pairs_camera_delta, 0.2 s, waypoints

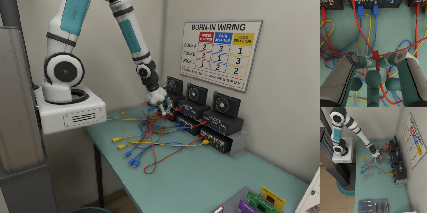R 10 33 927, 28 79 55, -31 62 -72, 21, tips 0 -7 142, 17 3 141, 16 22 108, 12 -17 93, -25 -9 108. Base. Camera 1305, 6 -93 -36

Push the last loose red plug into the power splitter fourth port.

position x=-26 y=-11 z=+43 rotation rx=+0.9 ry=+0.4 rz=-1.0 grip=-3 thumb thumb_x=+0 thumb_y=+9 thumb_z=-6 index index_x=-15 index_y=-8 index_z=-8 middle middle_x=+0 middle_y=+0 middle_z=+0 ring ring_x=+0 ring_y=+0 ring_z=+0 little little_x=+0 little_y=+0 little_z=+0
